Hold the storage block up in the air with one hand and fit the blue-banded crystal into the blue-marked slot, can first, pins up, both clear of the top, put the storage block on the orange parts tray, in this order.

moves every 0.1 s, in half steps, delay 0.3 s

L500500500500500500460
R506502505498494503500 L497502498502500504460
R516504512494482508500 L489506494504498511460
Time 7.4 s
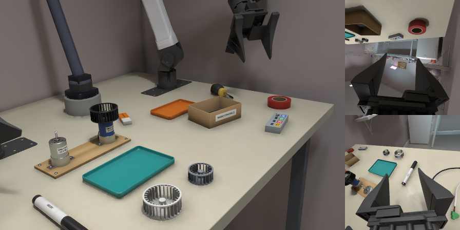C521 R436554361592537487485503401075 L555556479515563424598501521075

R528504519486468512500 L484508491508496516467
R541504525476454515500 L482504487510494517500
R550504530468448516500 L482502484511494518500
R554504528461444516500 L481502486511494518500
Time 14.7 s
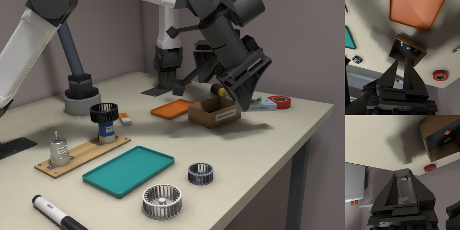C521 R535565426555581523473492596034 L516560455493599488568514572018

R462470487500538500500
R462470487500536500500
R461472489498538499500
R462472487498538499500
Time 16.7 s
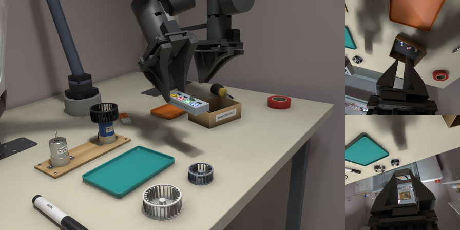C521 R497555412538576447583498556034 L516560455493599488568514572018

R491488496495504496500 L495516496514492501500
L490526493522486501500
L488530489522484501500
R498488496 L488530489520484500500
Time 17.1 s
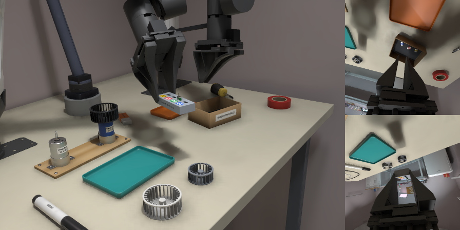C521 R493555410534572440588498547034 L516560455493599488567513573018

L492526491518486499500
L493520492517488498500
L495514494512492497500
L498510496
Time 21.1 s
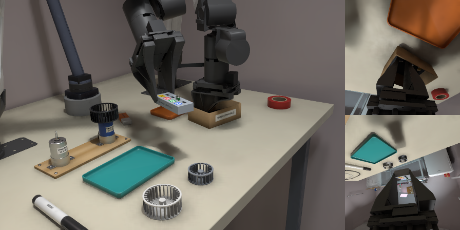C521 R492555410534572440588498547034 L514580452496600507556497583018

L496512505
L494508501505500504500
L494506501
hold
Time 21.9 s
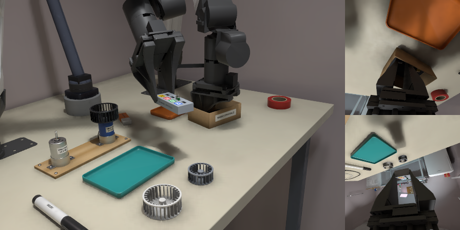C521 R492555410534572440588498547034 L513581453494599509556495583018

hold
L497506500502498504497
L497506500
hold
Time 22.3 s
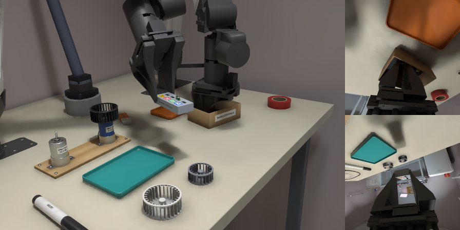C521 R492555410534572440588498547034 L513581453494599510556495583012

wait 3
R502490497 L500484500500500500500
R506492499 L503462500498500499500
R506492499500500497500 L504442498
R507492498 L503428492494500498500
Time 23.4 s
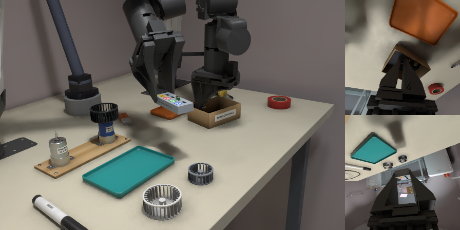C521 R492555410533573440588498547034 L514572453494599510555495583010

L507498440484468518500
L507502440484468518500
L505500439481470518500
L505494439480470520500
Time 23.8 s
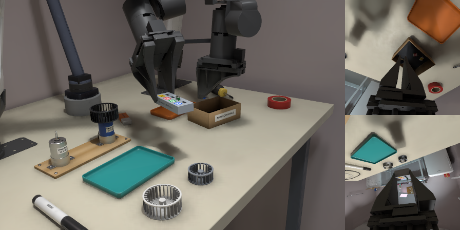C521 R492555410533572440588498547034 L515566445486599499541507591010

L505490439482470521500
L505486439483470522500
L503484440484472525500
L500482440485474526500
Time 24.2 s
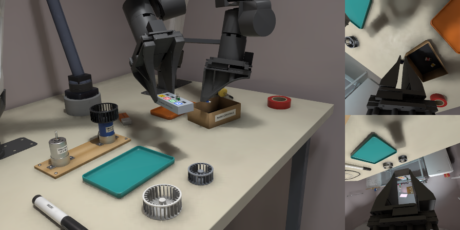C521 R492555410533572440588498547034 L515565435476596485520520596010

L500480443487474528500
L499474447486476529500
L497472450487476530500
L496470452491478533500
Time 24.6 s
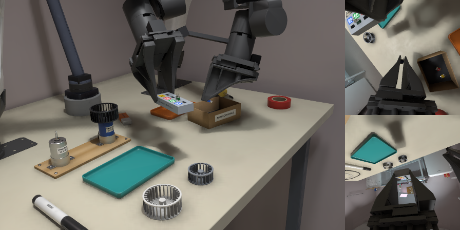C521 R492555410533572440588498547034 L514562426466590473501530596010

L495470454492480534500
L492470457494482535500
L485468459497486535500
L479466462500488537500
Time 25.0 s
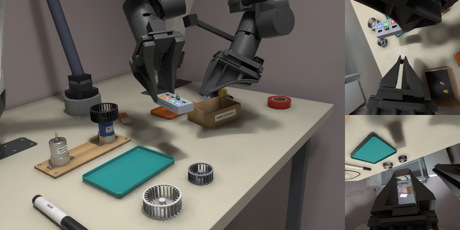C521 R492555410533572440588498547034 L512556416452578460477533591010

L479468467504488538500
R509494502 L478472473507490540500
R513496510 L481474476509492539500
R520500520500502500500 L482474477509492539500
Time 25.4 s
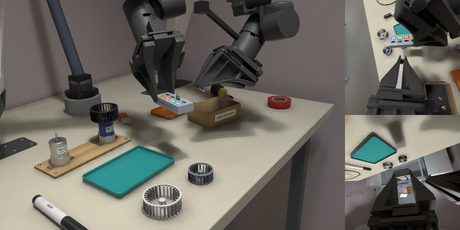C521 R492555410533572440588498547034 L509550410439565454461526588010

R526502532 L487478478511494536500
R528502536497502500500 L490482480509494532500
R523500530 L492488484508496523500
R517498520 L494494488506498519500
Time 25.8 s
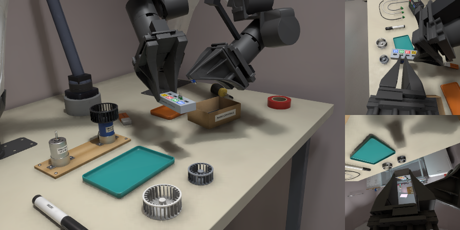C521 R494555413533573440589499547034 L506544406427550453451510587010

R511496508
L498502493502500507500
hold
hold
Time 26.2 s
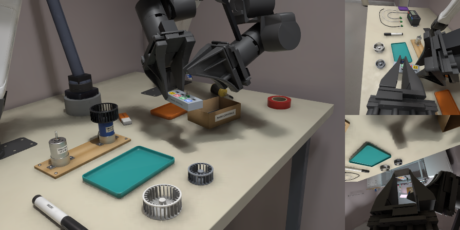C521 R498556418532573440589499546034 L505541404422542454448499586010

L508514493502500507500
L517526490503500510500
L517534488503502512500
L517530490505500514500
L514522491504500511500
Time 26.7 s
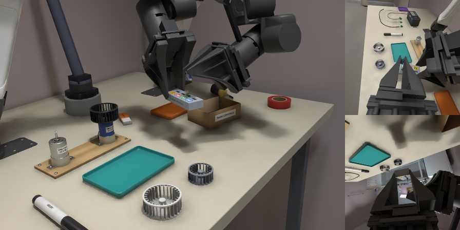C521 R498556418532573440589499546034 L505542404422542454448498585010

L509514494
L508508496
hold
hold
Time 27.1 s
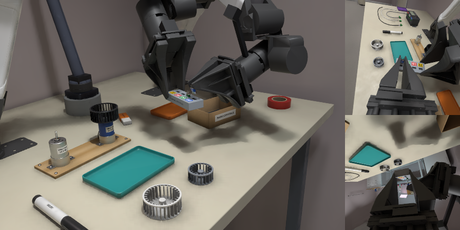C521 R498556418532573440589499546034 L507548402419538456449491586010

hold
L493506500497504498500
L487510500494506491500
L494514501497504488500
L499514502500502490500
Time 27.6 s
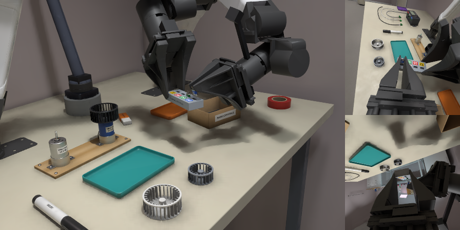C521 R498556418532573440589499546034 L508548402419538456449492586010

L498512503503502492500
L496512502
L489508502500504493500
L483508502499506492500
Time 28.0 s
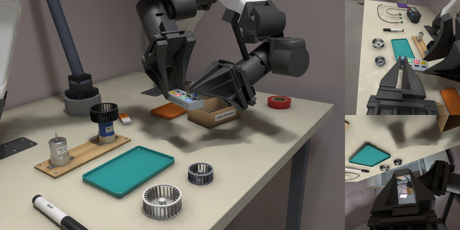C521 R498556418532573440589499546034 L507550402420541457451496587010

L483510502500506493500
L487510500504504495500
L494508498508500499500
L500510497514496501500
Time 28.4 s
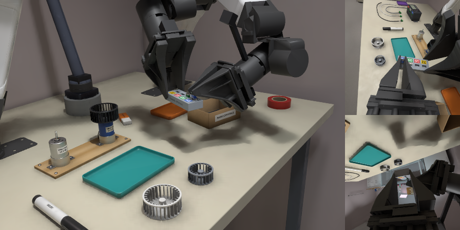C521 R498556418532573440589500546034 L506550402420543458452497588010

L507510500510496497500
L512512504500498493500
L509512504
L509512504500500493500
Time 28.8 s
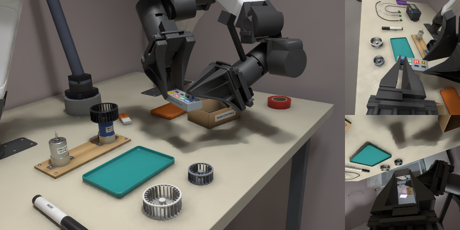C521 R497556418531573440589500546034 L506551402420543458451494587010

hold
hold
L511510506
L512510507504498495500
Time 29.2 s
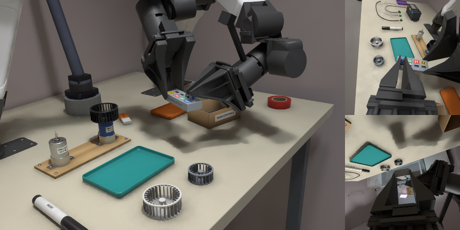C521 R497556418531573440589500546034 L506551402420543458451495587010

L514510508508498496500
L510512510
L508512509508498496500
hold
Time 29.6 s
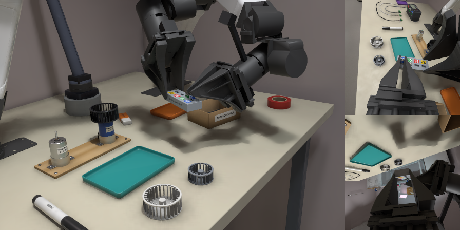C521 R497556418531573440589500546034 L507551402421543458451495587010

hold
L506514505505500494500
L506516505
L506516502504500491500
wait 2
L498516503506502492500
L490516503
L492516504508502493500
L492516504
L491514506508504493500
L492514504
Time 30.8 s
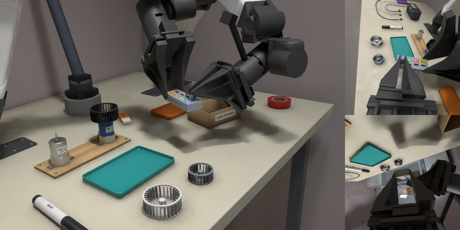C521 R497556418532573440589500546034 L506551402420544459451494587010

hold
L496510499502502494500
hold
L497512498500502493500
L501512498
L506512499502500494500
L506512499
L503512500
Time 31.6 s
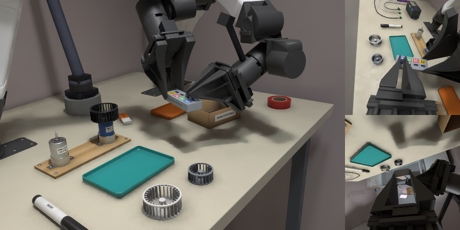C521 R497556418531574440589500546034 L506552403420546460452493587010

hold
hold
L503512500502500494507
hold
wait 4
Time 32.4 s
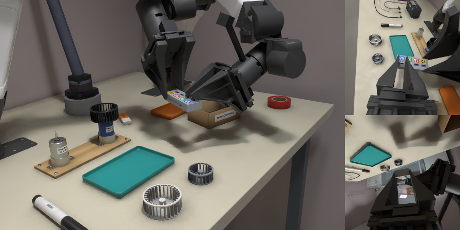C521 R497556418531574440589500546034 L506552403421546460452494587017

R508494499498500496500 L510490500494500495500
R506492499 L518470503486498492500
R504488508501492496500 L528458516478498486500
R504486515502482494500 L541450533470494480500
R501486526502470494500 L553446552471490476500
R500484530500464493500 L561448565474486475500
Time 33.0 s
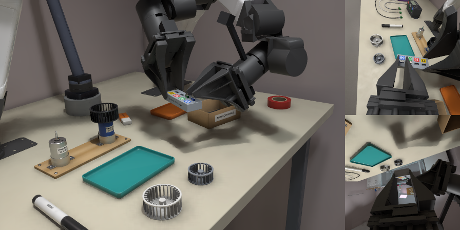C521 R497556418532574440588500547034 L508551403422546458451498587017

R501484533500462493500 L563458569481484478500
R502488531502460494500 L555474566488484483500
R501490533501460496500 L542484554492488487500
R501492533501460496500 L527488540494492491500
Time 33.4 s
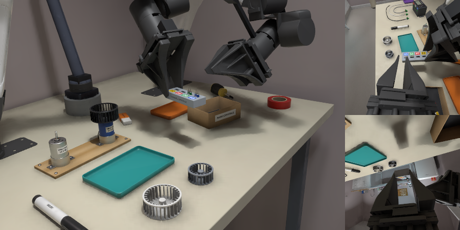C521 R497556423543573448578499563034 L518542413432547444446520582017

R498492536502460494500 L515490526498494493500
R497492535502460494500 L504494515
R498492536500460493500
R498494536500460493500
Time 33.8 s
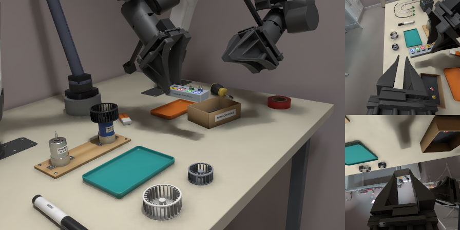C521 R497556428556573461559499581034 L526540422440548436441527576017

R498496536502460494500
R500496537502460494500
R500494537502460494500
R499496539502458494500
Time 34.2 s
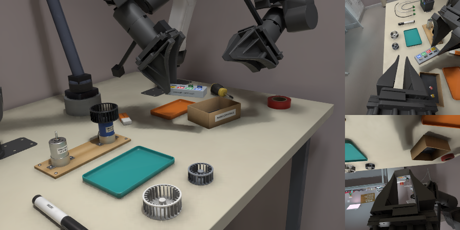C521 R496557435565573477535499593034 L526539422440549436441527576017

R499496539502458494500
R500496537503460492500
R500496537503460492500
R497500538502460494500
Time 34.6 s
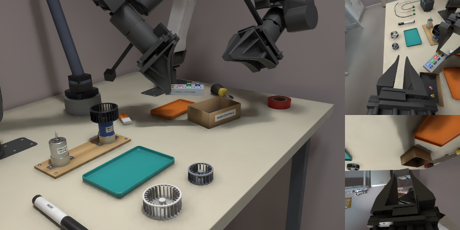C521 R495559441568573495509498600034 L526539422440549436441527576017

R497510538501460496500
R495520536501460498500
R498522536501458498500
R499522539501458498500
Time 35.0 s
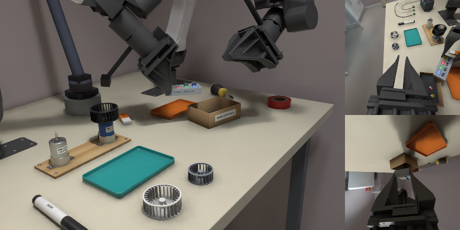C521 R494561447567573513483498599034 L526539422440549436441527576017

R497522538501460498500
R498524533501462498500
R501518538501460496500
R503512542502458494500
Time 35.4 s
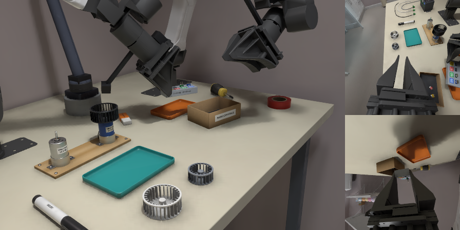C521 R493565454562572530458498591034 L526539422440549436441527576017

R507510538502462494500
R508508536504466495500
R510502530505474494500
R511496526505480494500
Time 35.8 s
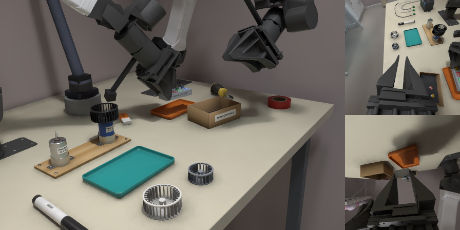C521 R492568459554572543438499579034 L526539422440549436441527576017

hold
R514490515
R513490512
hold
